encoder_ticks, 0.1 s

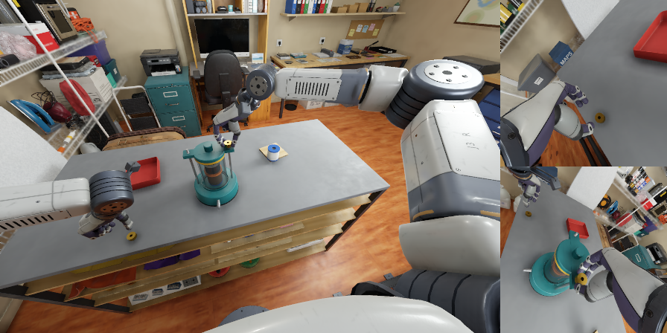R joints 108 37 -104 94 108 -49 -7, 582 -67 230, 1 0 -100, 50 86 0, 17, tips 16 30 124, 24 62 126, 5 61 125, -10 43 56, -22 42 51. L joints 104 51 -121 124 66 -100 148, 448 302 87, 0 0 -100, -26 -97 0, 40, tips 15 -19 124, 23 -74 125, 6 -75 125, -10 -40 66, -21 -39 60. Torso joints 675. Base. Camera 129 -20 569, 68 -18 -71, -26 -97 0
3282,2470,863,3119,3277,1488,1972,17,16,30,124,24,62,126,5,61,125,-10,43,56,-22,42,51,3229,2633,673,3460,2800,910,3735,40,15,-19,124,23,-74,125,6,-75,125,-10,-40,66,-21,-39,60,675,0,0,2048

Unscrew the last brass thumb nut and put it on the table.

3198,2430,966,2977,3447,1323,1564,2,16,56,114,21,47,120,5,48,119,-10,42,56,-21,41,51,3231,2632,674,3460,2802,909,3735,41,15,-18,124,23,-74,125,6,-75,125,-10,-40,66,-21,-39,60,674,0,0,2048
